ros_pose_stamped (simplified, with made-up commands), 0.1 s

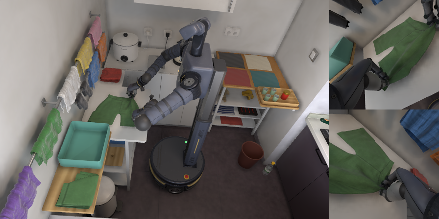R 454 -118 43, 0 0 -100, 100 2 0, 2, tips 16 38 125, 22 54 126, 5 55 126, -12 47 122, -28 49 109. L 379 123 48, 0 0 -100, -100 -2 0, 0, tips 15 -38 126, 21 -52 126, 4 -52 126, -13 -47 122, -28 -49 110. Base. Camera 256 1236 1370, -4 -69 -73, -99 -5 9
right_pose: {position: {x: 0.4536, y: -0.1175, z: 0.0430}, orientation: {x: -0.701, y: -0.713, z: -0.003, w: 0.000}}
right_gripper: {position: 0.0016}
right_thumb: {thumb_x: 0.0157, thumb_y: 0.0376, thumb_z: 0.1249}
right_index: {index_x: 0.0220, index_y: 0.0536, index_z: 0.1262}
right_middle: {middle_x: 0.0047, middle_y: 0.0547, middle_z: 0.1257}
right_ring: {ring_x: -0.0125, ring_y: 0.0469, ring_z: 0.1220}
right_little: {little_x: -0.0275, little_y: 0.0492, little_z: 0.1093}
left_pose: {position: {x: 0.3794, y: 0.1230, z: 0.0484}, orientation: {x: 0.713, y: -0.701, z: 0.002, w: 0.000}}
left_gripper: {position: 0.0000}
left_thumb: {thumb_x: 0.0146, thumb_y: -0.0378, thumb_z: 0.1258}
left_index: {index_x: 0.0206, index_y: -0.0518, index_z: 0.1260}
left_middle: {middle_x: 0.0043, middle_y: -0.0525, middle_z: 0.1261}
left_ring: {ring_x: -0.0125, ring_y: -0.0469, ring_z: 0.1220}
left_little: {little_x: -0.0281, little_y: -0.0488, little_z: 0.1095}
base: {forward: 0.0000, left: 0.0000, turn_left: 0.000}

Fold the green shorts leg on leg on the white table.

right_pose: {position: {x: 0.4579, y: -0.1172, z: 0.0548}, orientation: {x: -0.701, y: -0.713, z: -0.002, w: 0.000}}
right_gripper: {position: 0.0000}
right_thumb: {thumb_x: 0.0192, thumb_y: 0.0729, thumb_z: 0.1071}
right_index: {index_x: 0.0191, index_y: 0.0329, index_z: 0.1163}
right_middle: {middle_x: 0.0049, middle_y: 0.0442, middle_z: 0.1205}
right_ring: {ring_x: -0.0125, ring_y: 0.0468, ring_z: 0.1220}
right_little: {little_x: -0.0276, little_y: 0.0497, little_z: 0.1093}
left_pose: {position: {x: 0.3836, y: 0.1233, z: 0.0633}, orientation: {x: 0.713, y: -0.701, z: 0.001, w: 0.000}}
left_thumb: {thumb_x: 0.0197, thumb_y: -0.0770, thumb_z: 0.1060}
left_index: {index_x: 0.0191, index_y: -0.0298, index_z: 0.1161}
left_middle: {middle_x: 0.0049, middle_y: -0.0413, middle_z: 0.1203}
left_ring: {ring_x: -0.0125, ring_y: -0.0468, ring_z: 0.1220}
left_little: {little_x: -0.0271, little_y: -0.0496, little_z: 0.1094}
